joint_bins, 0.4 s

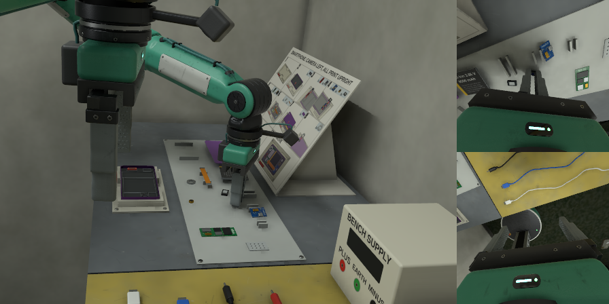R joints 54 56 -64 128 -108 98 -114, 437 -245 262, 0 0 -100, 0 -100 0, 110. L joints 45 26 -65 72 52 -80 18, 628 191 19, 0 0 -100, -37 -93 0, 9. Torso joints 801. Base. Camera 496 -703 451, 11 93 -35, 99 -8 10

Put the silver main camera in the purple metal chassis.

128 128 128 128 128 128 128 255 128 137 129 145 130 121 138 20 128 128 128 128
